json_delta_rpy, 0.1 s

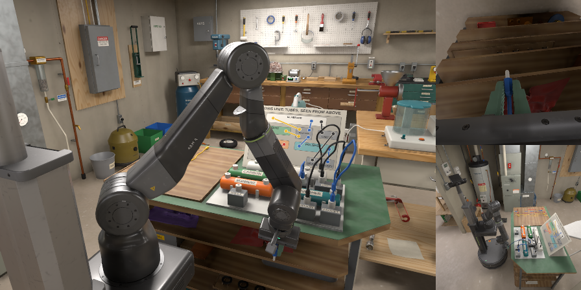R 337 -322 821, 33 13 -93, -5 99 12, 12. Base. Camera -433 -467 1445, 86 37 -33, 39 -92 -2

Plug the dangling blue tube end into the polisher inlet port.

{"arm": {"position": {"x": -1.4, "y": -0.4, "z": 15.1}, "grip": 0.00}}
